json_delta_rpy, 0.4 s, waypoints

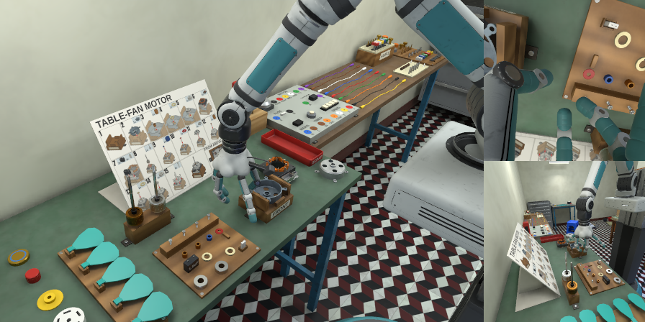R 529 242 113, -1 -1 -100, 64 77 -1, 36, tips 0 -34 147, 112 -37 129, 13 18 147, -13 18 147, -112 -37 129. Base. Camera 4 819 761, 54 -62 -57, -74 -68 4

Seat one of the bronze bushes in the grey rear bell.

{"arm": {"position": {"x": 2.2, "y": 79.7, "z": -23.9}, "rotation": {"roll": 0.4, "pitch": -0.1, "yaw": 30.8}, "grip": 0.13, "thumb": {"thumb_x": 0.0, "thumb_y": 10.0, "thumb_z": -1.9}, "index": {"index_x": -1.0, "index_y": 0.0, "index_z": 1.0}, "middle": {"middle_x": -4.8, "middle_y": -5.4, "middle_z": -2.4}, "ring": {"ring_x": 4.3, "ring_y": -5.7, "ring_z": -2.2}, "little": {"little_x": 1.0, "little_y": 0.0, "little_z": 1.0}}, "base": {"forward": 0.0, "left": -0.1, "turn_left": 0.0}}
